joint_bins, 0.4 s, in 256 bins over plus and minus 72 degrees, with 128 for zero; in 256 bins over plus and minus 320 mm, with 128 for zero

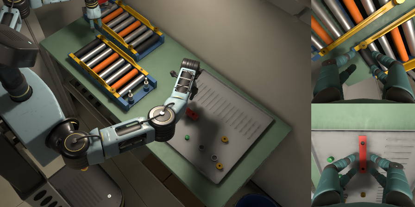R joints 86 27 -99 57 93 -79 26, 600 -214 91, -1 0 -100, 100 6 -1, 31, tips 19 -24 131, 19 23 131, -19 23 131, -19 -23 131. L joints 99 50 -108 72 -81 82 -102, 562 355 155, 0 0 -100, -53 -85 0, 34, tips 19 25 131, 19 -25 131, -19 -24 131, -19 24 131. Torso joints 726. Base. Camera -17 -666 1264, 37 38 -85, 72 -69 0

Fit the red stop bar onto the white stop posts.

125 127 129 126 126 131 127 70 128 128 128 128 128 128 128 128 128 128 128 128 128 128 128 128 128 128 128 77 128 128 128 128 128 128 128 128 128 128 128 128 128 128 128 128
